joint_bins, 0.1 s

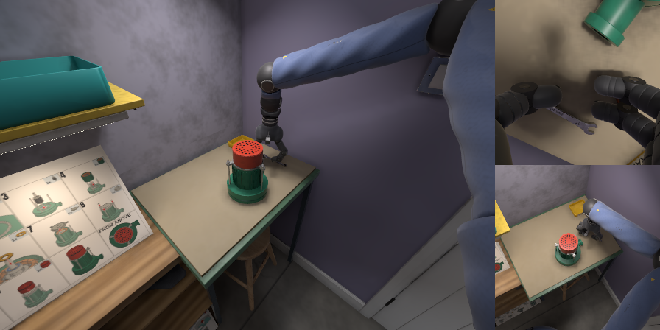R joints 121 29 -128 97 -66 23 85, 821 -206 44, 0 -1 -100, 36 93 0, 31, tips 0 -28 159, 15 26 160, -15 26 160. Torso joints 525. Base. Head -8 36. Camera 143 -17 535, 79 -12 -60, -15 -99 0

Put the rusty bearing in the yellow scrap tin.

126 128 133 124 123 130 104 53 128 128 128 128 128 128 128 128 128 128 128 128 128 128 128
